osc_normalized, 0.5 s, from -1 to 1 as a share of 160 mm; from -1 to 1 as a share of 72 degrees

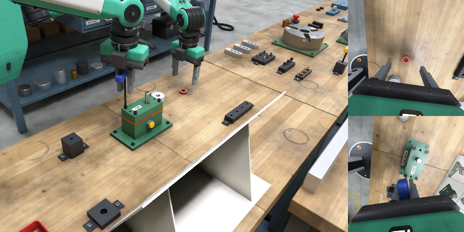R 570 106 162, -1 0 -100, 97 22 -1, 17. L 604 419 67, 0 0 -100, 97 -23 0, 80. Camera 985 -468 580, -34 74 -58, 88 46 7

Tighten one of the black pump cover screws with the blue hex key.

[0.000, -0.003, 0.046, 0.002, -0.002, 0.412, 1.00, 0.000, 0.000, 0.000, 0.000, 0.000, 0.000, -0.45]
